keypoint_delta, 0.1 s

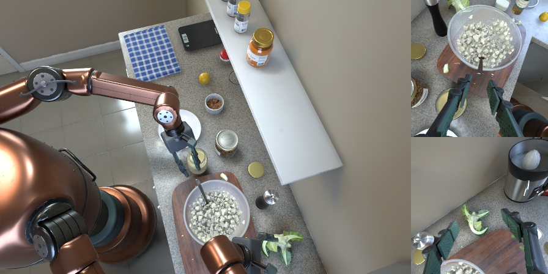R 207 875 -49, 64 77 -6, -9 0 -100, 92. L -47 941 247, 25 85 -46, -86 -2 -51, 36. Camera 1156, 1 93 36, 100 -1 0

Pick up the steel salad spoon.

R509498489504499491492500493 L509505488498502503500500499
